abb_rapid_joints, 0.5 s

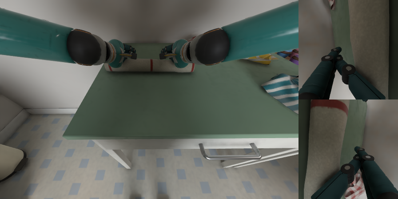R joints 69 42 -89 90 -2 -43 97, 617 -81 834, 83 27 -49, 46 16 87, 0, tips 0 30 138, 12 24 157, -12 24 157. L joints 65 42 -83 90 -3 -42 92, 620 86 834, 83 -27 -48, -45 16 -88, 0, tips 0 -31 138, 12 -26 157, -12 -24 157. Torso joints 487. Base. Head 0 49. Camera 186 0 1042, 66 0 -75, 0 -100 0
T_ROB_R: MoveAbsJ [68.6,42.1,-88.5,90.1,-2.4,-43.1,97.2], vmax, fine, tool0;
T_ROB_R: g_MoveTo 0.0;
T_ROB_R: Set_thumb [0.0,30.1,137.9];
T_ROB_R: Set_index [11.5,24.3,157.5];
T_ROB_R: Set_middle [-11.5,24.4,157.3];
T_ROB_L: MoveAbsJ [64.7,42.3,-83.1,89.6,-2.9,-42.2,92.2], vmax, fine, tool0;
T_ROB_L: g_MoveTo 0.0;
T_ROB_L: Set_thumb [0.0,-30.5,137.6];
T_ROB_L: Set_index [11.5,-25.6,157.4];
T_ROB_L: Set_middle [-11.5,-24.4,157.2];
Set_torso [487.4];
Set_base [0.0,0.0,0.0];
Set_head [-0.1,48.8];

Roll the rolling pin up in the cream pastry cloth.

T_ROB_R: MoveAbsJ [70.3,40.0,-89.1,83.6,-1.6,-38.8,97.5], vmax, fine, tool0;
T_ROB_R: Set_thumb [0.0,59.3,105.3];
T_ROB_R: Set_index [11.5,10.0,155.4];
T_ROB_R: Set_middle [-11.5,13.3,155.4];
T_ROB_L: MoveAbsJ [66.9,40.2,-84.1,83.0,-1.8,-37.9,92.8], vmax, fine, tool0;
T_ROB_L: Set_thumb [0.0,-58.2,107.9];
T_ROB_L: Set_index [11.5,-14.1,156.1];
T_ROB_L: Set_middle [-11.5,-8.8,154.8];
Set_base [0.1,0.0,0.0];
Set_head [-0.3,48.7];
